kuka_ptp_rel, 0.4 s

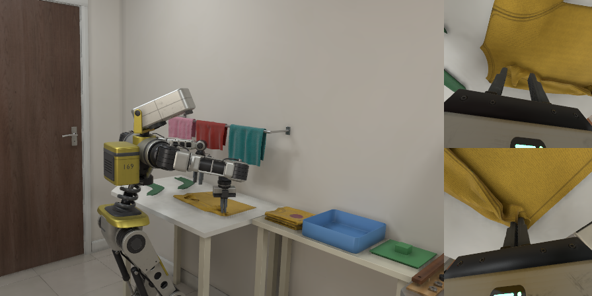R joints 78 26 -96 94 78 -80 6, 436 -76 25, 0 0 -100, 90 -44 0, 3. L joints 79 47 -82 91 86 -94 48, 469 237 99, -9 -1 -100, 7 -100 0, 44. Torso joints 394. Base. Camera -672 -1644 649, 56 81 -16, 83 -56 4

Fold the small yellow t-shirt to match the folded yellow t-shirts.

R: PTP_REL {A1 1.22, A2 -2.40, A3 0.45, A4 -8.76, A5 7.62, A6 -2.67, A7 -19.00}
R: GRIP(0.0)
L: PTP_REL {A1 -0.22, A2 -0.01, A3 -0.10, A4 -0.06, A5 -0.15, A6 0.26, A7 -0.05}
SET_torso({t1 2.2})
